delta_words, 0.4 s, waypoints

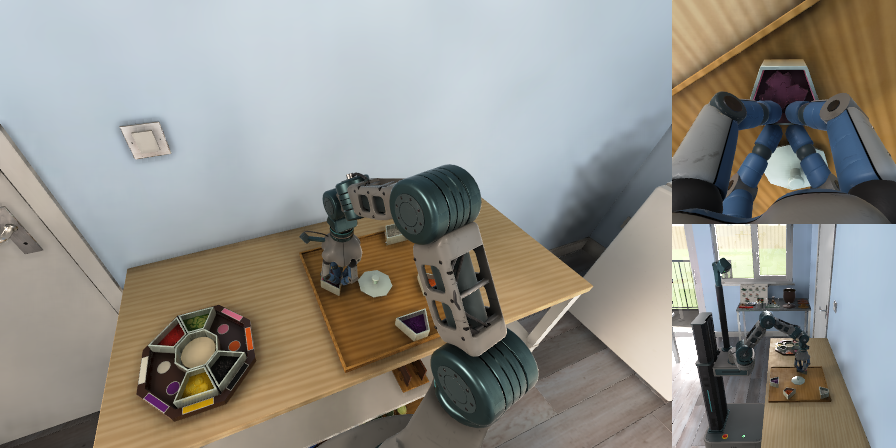R 15 674 560, 0 100 0, 81 0 59, 13, tips 0 -17 157, 16 0 157, 0 16 157, -16 0 157. Base. Camera 723, 0 65 76, 100 0 0

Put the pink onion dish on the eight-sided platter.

R up 1 tipaway 0 close 13t500505500i495500498m500493498r507500498 B500500500
